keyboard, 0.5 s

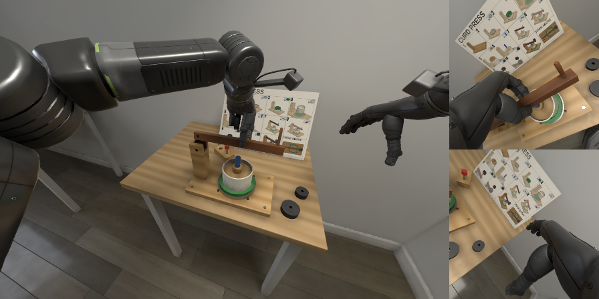R 356 221 319, 0 100 0, -9 0 100, 96, tips 15 -22 118, 21 115 119, 4 115 120, -13 116 117, -28 113 96. L 54 240 369, -8 98 -18, -30 -20 -93, 14, tips 15 -32 124, 24 -61 126, 6 -62 125, -10 -42 56, -22 -41 51. Base. Head 2 26. Camera 450, 0 59 81, 100 1 0

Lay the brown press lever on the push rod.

L> f13 w1 x14
